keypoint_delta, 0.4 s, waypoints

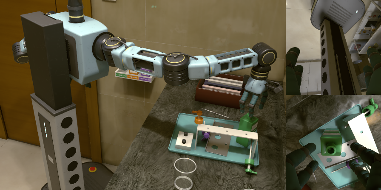R 420 651 1019, 0 100 0, -70 0 -71, 59, tips 19 -37 131, 19 37 131, -19 37 131, -19 -37 131. L -353 853 1557, -3 83 -56, 96 -12 -24, 112, tips 19 66 131, 19 -66 131, -19 -66 131, -19 66 131. Base. Camera 1644, 1 51 86, 100 -1 0

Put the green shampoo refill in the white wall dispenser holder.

R500510502503500503497500497t500498500i500502500m500502500r500498500 L500500500500500500500500500 B500500501
